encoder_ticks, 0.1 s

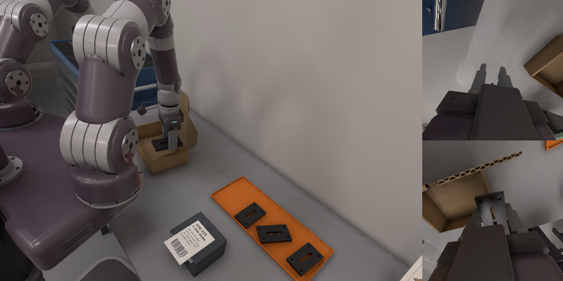R joints -22 27 30 99 -1 24 54, 400 -52 149, 0 -1 -100, -51 -86 1, 55. L joints 21 48 6 90 -1 38 -21, 480 356 161, -3 0 -100, 1 -100 0, 30. Torso joints 785. Base. Camera -141 -523 683, 71 39 -59, 54 -83 9
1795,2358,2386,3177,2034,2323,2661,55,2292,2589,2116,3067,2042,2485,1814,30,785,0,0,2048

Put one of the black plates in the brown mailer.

1740,2418,2347,3089,2046,2385,2682,45,2293,2590,2116,3067,2043,2485,1814,30,785,0,0,2048
